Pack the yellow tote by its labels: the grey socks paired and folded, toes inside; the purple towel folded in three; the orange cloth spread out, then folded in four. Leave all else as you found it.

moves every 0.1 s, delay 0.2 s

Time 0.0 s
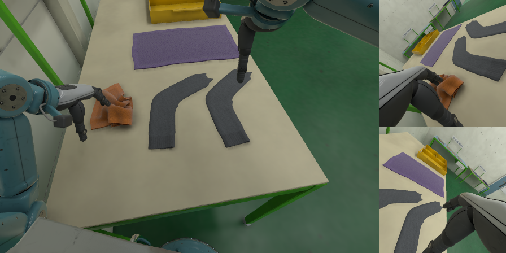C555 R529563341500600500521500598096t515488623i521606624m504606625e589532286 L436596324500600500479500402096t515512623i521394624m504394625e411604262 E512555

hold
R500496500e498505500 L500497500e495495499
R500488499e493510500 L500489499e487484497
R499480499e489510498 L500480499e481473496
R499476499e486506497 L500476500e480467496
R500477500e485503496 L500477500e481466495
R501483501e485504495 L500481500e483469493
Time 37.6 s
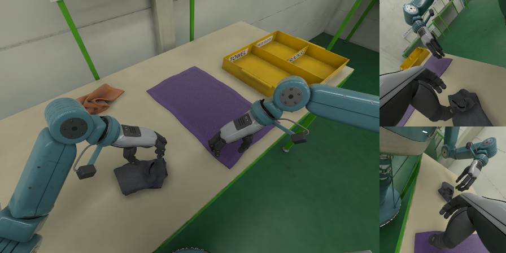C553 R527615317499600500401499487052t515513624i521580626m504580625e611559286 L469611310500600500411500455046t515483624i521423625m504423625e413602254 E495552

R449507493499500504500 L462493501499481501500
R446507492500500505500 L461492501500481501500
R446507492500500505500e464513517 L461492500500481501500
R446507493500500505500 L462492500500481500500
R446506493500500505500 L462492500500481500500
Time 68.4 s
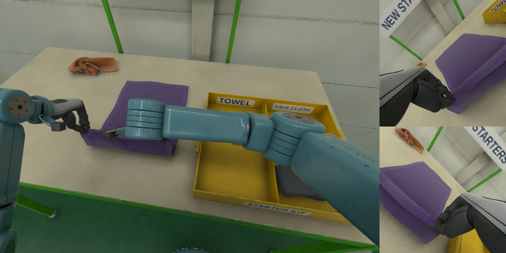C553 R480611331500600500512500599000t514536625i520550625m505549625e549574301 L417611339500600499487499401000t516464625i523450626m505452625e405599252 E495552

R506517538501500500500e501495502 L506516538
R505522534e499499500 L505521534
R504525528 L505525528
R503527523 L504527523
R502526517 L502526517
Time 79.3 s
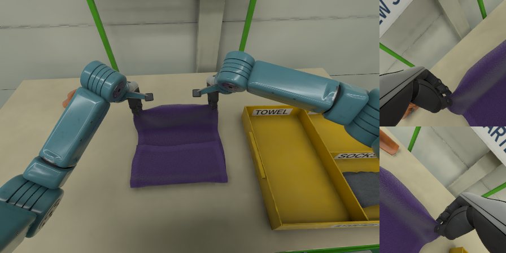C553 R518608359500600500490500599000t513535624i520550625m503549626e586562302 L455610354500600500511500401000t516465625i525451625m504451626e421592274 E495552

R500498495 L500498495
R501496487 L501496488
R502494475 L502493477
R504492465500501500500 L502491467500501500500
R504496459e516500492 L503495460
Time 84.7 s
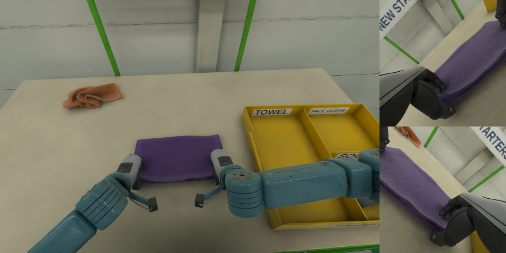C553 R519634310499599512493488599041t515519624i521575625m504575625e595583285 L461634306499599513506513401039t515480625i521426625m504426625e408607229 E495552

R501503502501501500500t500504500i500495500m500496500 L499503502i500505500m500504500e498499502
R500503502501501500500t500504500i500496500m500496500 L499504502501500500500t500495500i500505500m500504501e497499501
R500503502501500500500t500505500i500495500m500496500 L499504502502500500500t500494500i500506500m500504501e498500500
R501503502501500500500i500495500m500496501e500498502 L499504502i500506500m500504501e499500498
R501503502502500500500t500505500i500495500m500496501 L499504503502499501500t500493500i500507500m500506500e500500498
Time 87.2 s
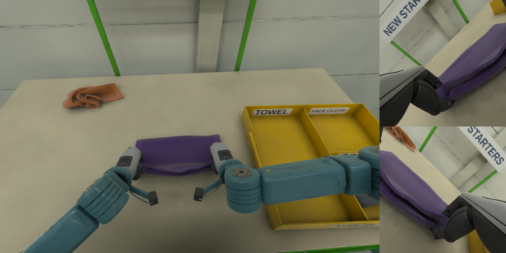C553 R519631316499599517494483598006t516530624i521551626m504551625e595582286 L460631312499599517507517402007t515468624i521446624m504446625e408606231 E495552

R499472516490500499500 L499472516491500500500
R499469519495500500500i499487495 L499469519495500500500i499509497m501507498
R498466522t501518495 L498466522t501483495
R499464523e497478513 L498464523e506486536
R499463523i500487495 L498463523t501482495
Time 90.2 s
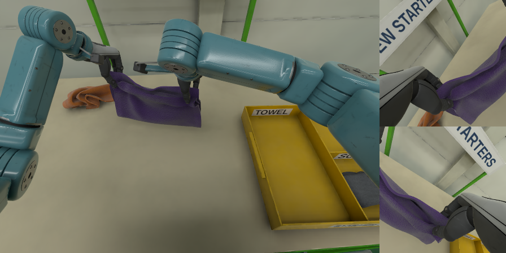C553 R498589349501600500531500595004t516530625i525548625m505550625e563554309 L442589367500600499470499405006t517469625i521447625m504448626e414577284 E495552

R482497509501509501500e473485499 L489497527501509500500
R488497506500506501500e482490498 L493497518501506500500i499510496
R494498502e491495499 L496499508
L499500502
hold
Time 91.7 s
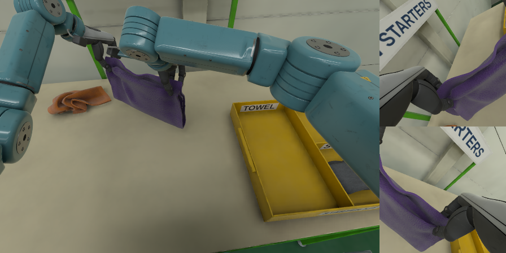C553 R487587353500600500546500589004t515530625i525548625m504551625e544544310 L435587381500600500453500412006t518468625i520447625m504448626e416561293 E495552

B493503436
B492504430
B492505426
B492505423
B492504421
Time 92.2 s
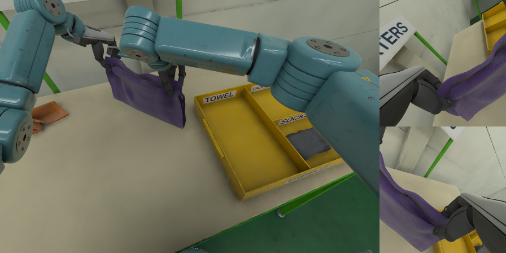C553 R487587353500600500546500589004t514530625i525548625m504551625e543544311 L435587381500600500453500412006t519468625i520447625m504448626e415561292 E495552

B491504420
B491505420
Rm500493497 B491505422
B492505425
B493504429
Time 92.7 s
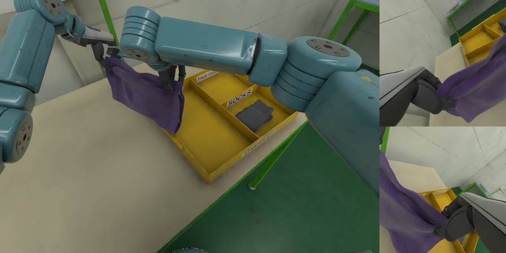C553 R487587353500600500546500589004t513530625i525548625m504551626e543544311 L435587381500600500453500412005t520468625i520447625m504448625e415561292 E495552

B493504434
B493503440
B494503446
R500500500 B495502454
Rt505521494 B496502463
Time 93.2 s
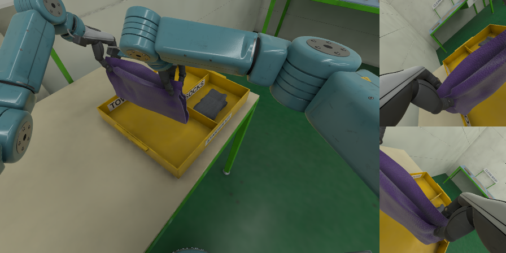C553 R487587353500600500546500589004t512530625i525547625m504551626e544544311 L435587381500600500453500412005t520468625i520447625m504449625e416561292 E495552

B497502472
B498501482
B499500491
hold
hold
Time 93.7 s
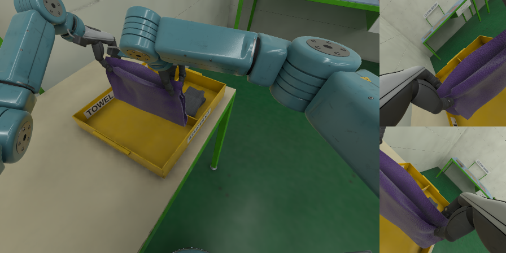C553 R487587354500600500546500589004t511530625i525547625m504551626e546544310 L435587381500600500453500412005t520467625i520447625m504449625e417561294 E495552

hold
hold
hold
hold
hold
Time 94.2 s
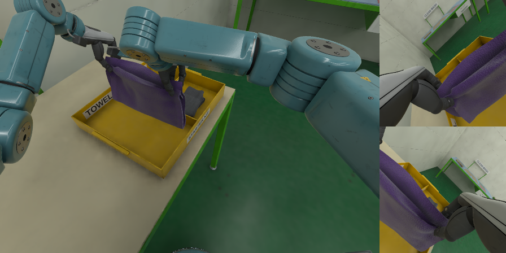C553 R487587354500600500546500589004t511530625i525547625m504551626e546544310 L435587381500600500453500412005t520467625i520447625m504449625e417561294 E495552

hold
R499506501501500499500 L499506501501500500500
R498514502503501498500 L498514502503501499500
R496525502504502498500e494510497 L496525504505501498500
R495532503506502497500e490511496 L495533506506501497500
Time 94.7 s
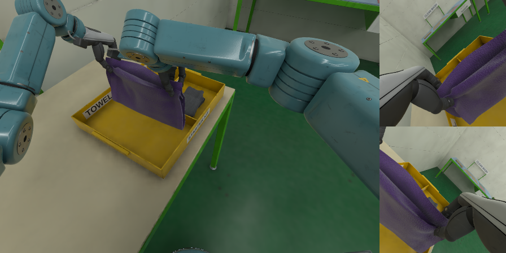C553 R487589354501600501546499589004t511530625i525547625m504551626e545544309 L435588381500600501453501412005t520467625i520447625m504449625e417561294 E495552

R493535501507501497500m501492496e487515495 L494536504506501496500
R492534497507501496500e486517494 L493534499507501496500
R491530491506501497500e486517493 L490529492507501497500
R489525485506501497500e486516492 L489524485506501497500
R488521481504500498500e487516492 L489521481504500498500
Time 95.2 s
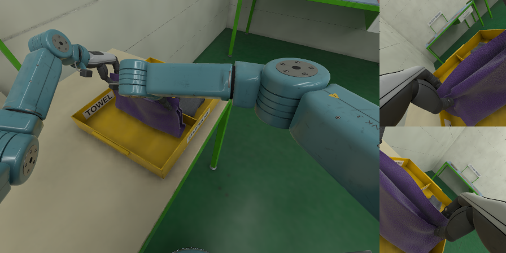C553 R484605354507599511548487587004t511531625i525547625m504551626e540551307 L433605383506599512452513413005t520467624i520446625m504449626e416571288 E495552

R488520480e489517492 L488521480
R489519480499500501500 L488519481499500501500
R489518480497500502500 L488518481497500502500
R489518481494500503500 L488518481494500503500
R489519483492500504500 L489520482491500504500
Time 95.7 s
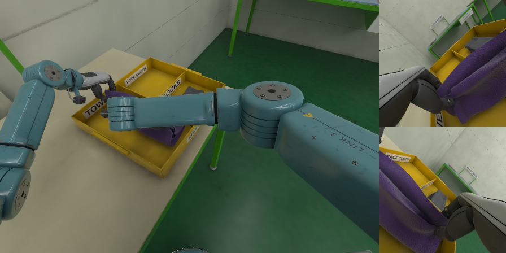C553 R478616344508599515548483586004t511531625i525547625m504551627e533559303 L427616373508599515452517414005t520467624i520446625m504448626e410584277 E495552

R491520485490500506500 L491520485489500506500
R493520487488500507500 L492520487488500507500
R495519490487500508500 L494519490487501507500
R495518492486500508500 L495518492486500507500
R497514494489500506500 L497513495489500506500
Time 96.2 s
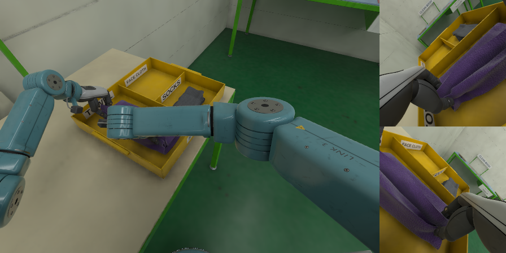C553 R473626336499600498549503587004t511530625i525547625m504551626e532565300 L421626364498600498452497413005t520467625i520446625m504449625e407585275 E495552

R498509496492500504500 L498509497492500505500
R499505498
R500503500498500501500
R500501500 L499502500
hold
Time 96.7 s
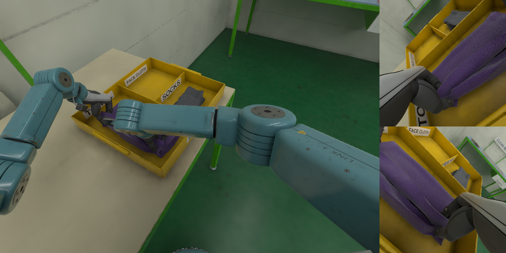C553 R471631333491598483548519586004t512530625i524546624m504550626e533569299 L420631362491598483452481414005t520468625i520447625m504449625e410581280 E495552

hold
L499501499
R500502499t505518495i496495498m500497498 Lt496486495i500506497m500502498
R499501498t504506498i497507501m500508500 L498501498499500500500t496497498i501495500m500491500
R499501497t504495499i497521501m500515500 L498501498t495507500i501484501m500487500
R499501497t503492499i500522501m500520500 L498501498t495510500i500482501m500483500
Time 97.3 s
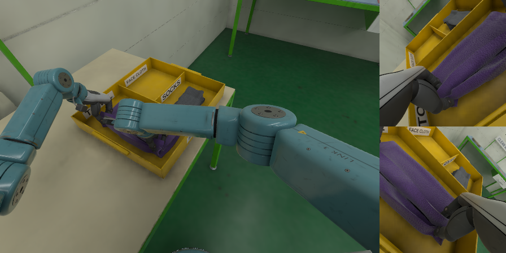C553 R471631333490598482548520585004t511530625i524547625m504550626e533569299 L420631362491598483452481414005t520468625i521447625m504449625e410581279 E495552

R499501498t502491500i499522498m500518500 L498500498t496511500i500483500m500483500
R499501498t501494500i498518497m500515500 L498501498t498506500i500486500m500485500
R499501499t500498500i498514497m500511500 L499501498t500502500i500489500m500489500
R499500499m501508500 L499501498m500493501
R499499498t500501500i499506500 L499500498
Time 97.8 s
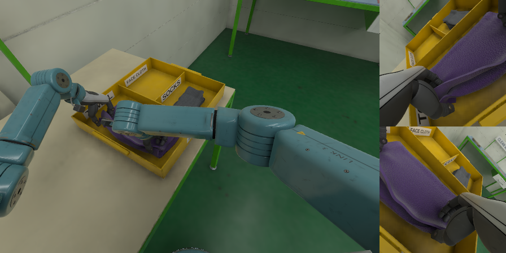C553 R470631332490598483548520585034t515522624i521570624m504571624e533569299 L418631360491598483452480414034t515478624i521429625m504429624e409582279 E495552

R498494498t500507499i500502502m500502501e500494502 L498494498i500497501m500498501
R498487498t501513498i501495502m500497501 L498487497i499499501m499500501
R499476498t501517496i501489501m500493500 L499477498i499501501m499502501
R499466499e503481509 L501467500i500505500m500505500
R501461501t501508498i500493500m500495499e503472512 L501460502i501506500m500505500
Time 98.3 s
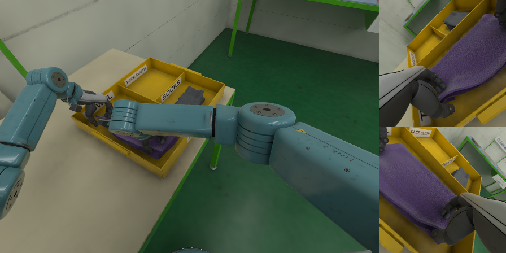C553 R470628330491598483548520585036t515527624i520578624m504577625e533567300 L418628359491598482452480414041t515478624i521422625m504423625e407582277 E495552

R501460503t499485503i500501501m500500501e503469511 L501460502
R501467502e502473508 L501467502m500502500
R501477501e501481505 L501477501i500501500
R501489500 L501489501
L500497501
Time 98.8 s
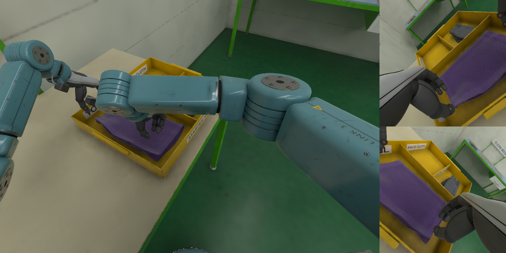C553 R470610331490598483548520586027t516529623i521570625m504571625e534555305 L418610359491598483452480414035t515478624i521428626m504428625e405576280 E495552

hold
L500500500
hold
B500501503
B499502511
R499500500 B497505522
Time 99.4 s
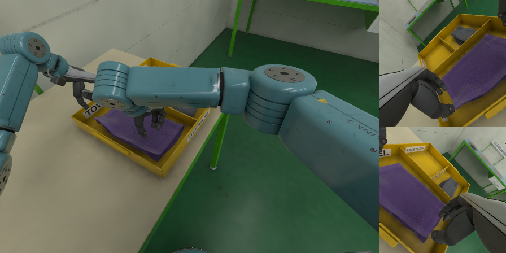C553 R470607331491598483548520585034t515522624i521571625m504572625e535552305 L418607360491598482452480414035t515478625i521429626m504428625e405575281 E495552

B496508534
B494510545
B493512554
B492514562
B491515568
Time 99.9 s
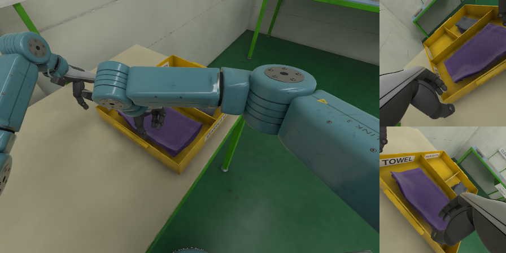C553 R470607331491598482548520585034t515522624i521571625m504572625e537552305 L418607360491598482452480414035t515478625i521429626m504428625e407575283 E495552

B491516573
B490516576
B490517577
B490517576
B491516573
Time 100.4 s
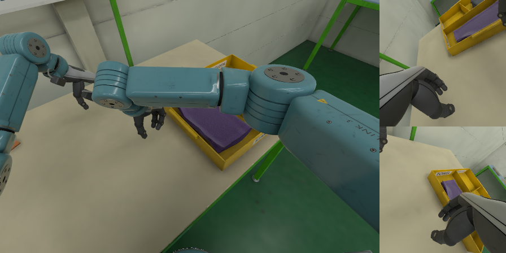C553 R470607331491598482548520585034t515522624i521571625m504572625e538552305 L418607360491598482452480414035t515478625i521429626m504428625e408575284 E495552

B491515568
B492513562
B493512554
B495510545
B496508535
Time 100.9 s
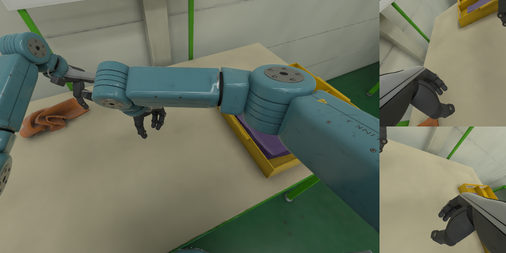C553 R470607331491598483548520585034t515522624i521571625m504572625e537552305 L418607360491598483452480414034t515478625i521429626m504428625e407575283 E495552

B497505524
B498502512
B500501506
B501503511
B502506523
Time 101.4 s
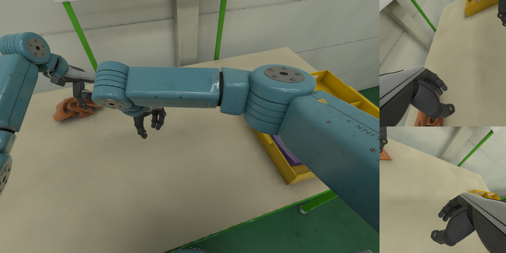C553 R470607331491598483548520586034t515522624i521571625m504572625e535552305 L418607360491598483452480414034t515478625i521429626m504428625e405575281 E495552

B502509536
B503512547
B504514556
B504516563
B504518569
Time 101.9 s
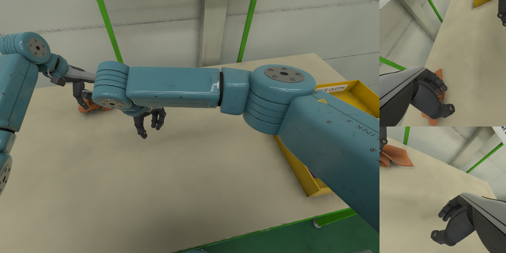C553 R470607331490598483548520586034t515522624i521571625m504572625e537552304 L418607360490598483452480414034t515478625i521429626m504428625e407575283 E495552

B504519574
B504519577
B504519577
B504519575
B504518572
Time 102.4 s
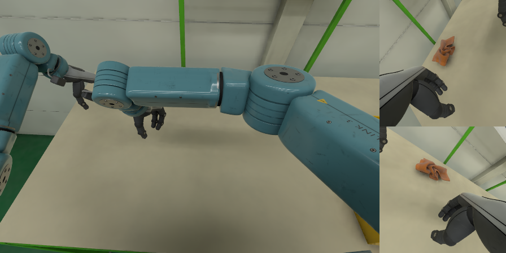C553 R470607331491598482548520585034t515522624i521571625m504572625e538552304 L418607360491598483452480414034t515478625i521429626m504428625e408575283 E495552

B503516567
B503515560
B503513551
B503510541
B502507531
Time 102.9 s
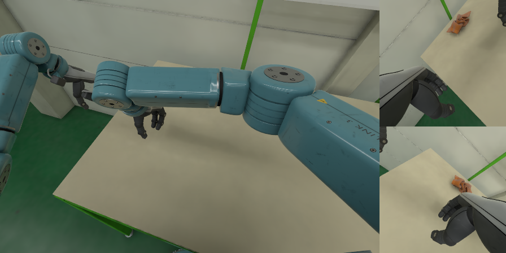C553 R470607331491598483548520585034t515522624i521571625m504572625e537552304 L418607360491598483452480414034t515478625i521429626m504428625e407575283 E495552

B501505520
hold
hold
hold
hold
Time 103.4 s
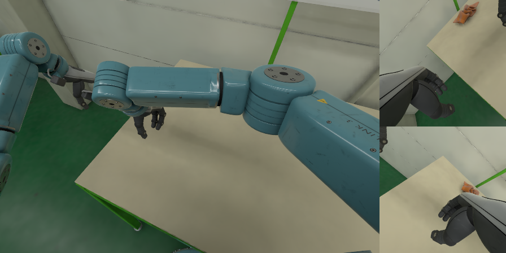C553 R470607331491598483548520586034t515522624i521571625m504572625e535552305 L418607360491598483452480414034t515478625i521429626m504428625e405575281 E495552

hold
R506501504500499500500t500497500i500503500m500503500
R514502508501498500500t500494500i500506500m500506500
R525504515502497500500
R533505520502495499500
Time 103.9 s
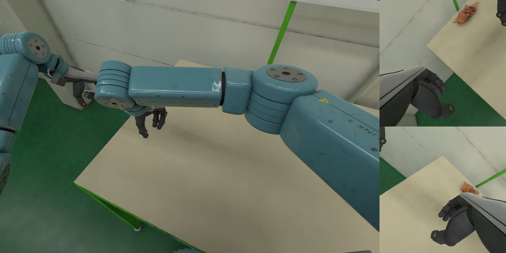C553 R472607332491598483547520586037t515521624i521572625m504573625e536553306 L418607360491598482452480414034t515478625i521429626m504428625e405575281 E495552

R541506524502494499500
R545507527502493499500e544498506
R547507528503493499500e546497504
R547506528503493499500e544497501
R547507528503493500500e543499498
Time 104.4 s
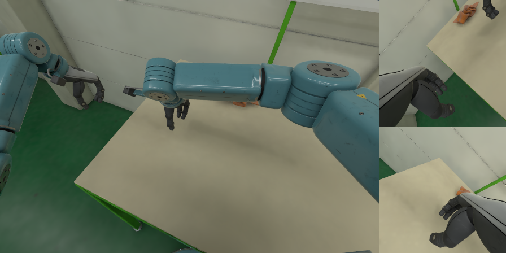C553 R491610343494599486538516591046t515517624i521577625m504578625e553553309 L418607360491598482452480414034t515478625i521429626m504428625e405575281 E495552

R547507529503493500500e541498495
R547507528503493499500
R547507528503493499500
R547507528503493499500
R548507529503493499500
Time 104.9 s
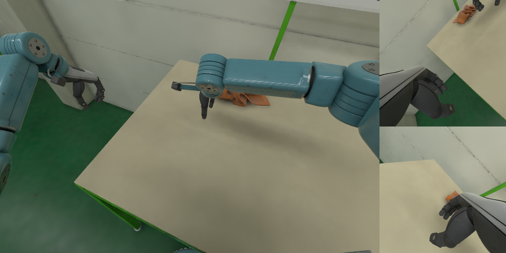C553 R516614359496599491526510596046t515517624i521577625m504578625e575552308 L418607360491598483452480414034t515478625i521429626m504428625e405575281 E495552

R547507528503493499500e527498491
R547507528503493500500e524497491
R547507528503493500500
R548507528503493499500
R548507528503493499500
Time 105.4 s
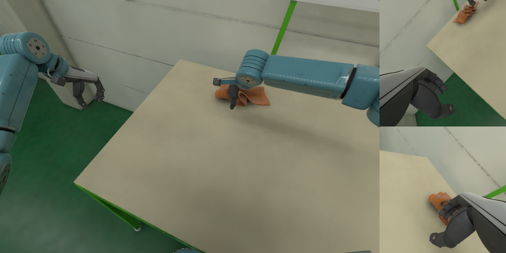C553 R541617374498600495514505599046t515517624i521577625m504578625e590552303 L418607360491598482452480414034t515478625i521429626m504428625e405575281 E495552

R546507528503493499500
R542506526503493500500
R538505522503494500500
R529504517503496499500
R519503511502497499500e496500502
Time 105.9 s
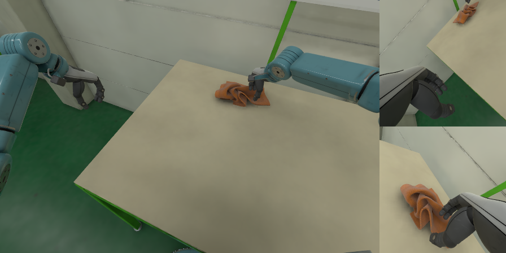C553 R564621388499600500501500600046t515517624i521577625m504578625e595554300 L418607360491598482452480414034t515478625i521429626m504428625e405575281 E495552

R508502506
hold
hold
hold
R507507498500501500500
